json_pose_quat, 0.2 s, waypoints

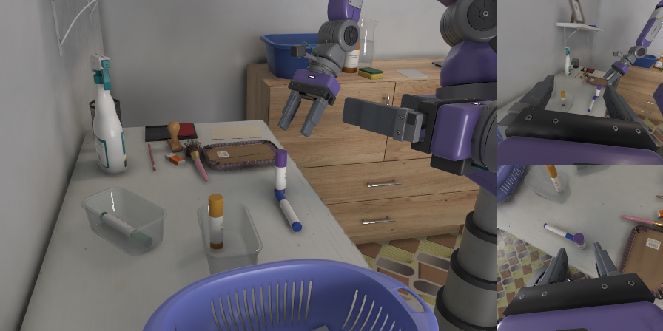R 413 -169 139, 51 36 -78, 57 -82 -1, 50. L 440 233 306, 40 -91 -7, -91 -39 -12, 94. Camera 701 691 463, -19 -89 -42, -98 21 1
{"right": {"position": [0.413, -0.169, 0.139], "rotation": [0.102, -0.900, -0.282, -0.317], "gripper": 0.050}, "left": {"position": [0.440, 0.233, 0.306], "rotation": [0.338, 0.589, -0.434, 0.592], "gripper": 0.094}}

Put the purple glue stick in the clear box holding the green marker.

{"right": {"position": [0.415, -0.166, 0.134], "rotation": [0.098, -0.903, -0.279, -0.312]}}
